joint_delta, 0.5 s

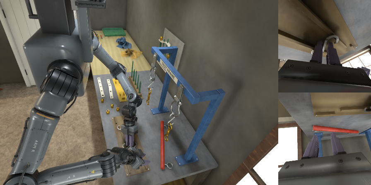R joints -32 41 3 124 -30 -30 42, 391 -279 102, 65 30 -70, -41 91 0, 36. L joints 37 13 -77 92 -52 -39 5, 323 -132 28, 5 -47 -88, 75 -57 34, 17. Torso joints 504. Base. Camera 238 -751 941, 13 77 -63, 99 -9 9

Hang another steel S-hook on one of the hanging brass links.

L499502500502500500500483 B500500500
